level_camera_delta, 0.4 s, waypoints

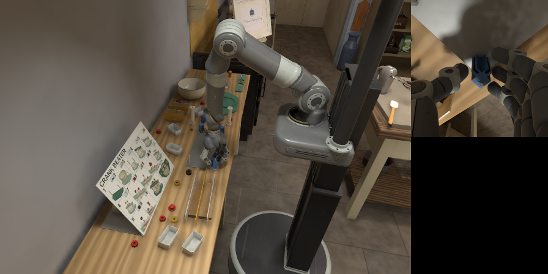R 54 981 1090, 3 100 1, 82 -3 57, 35, tips 0 -29 176, 30 25 177, 0 29 179, -30 25 178. Base. Camera 1036, 1 61 79, 100 -1 0

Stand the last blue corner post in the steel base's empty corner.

R500486500500500500501t500499500i500502501m500499500r500504500
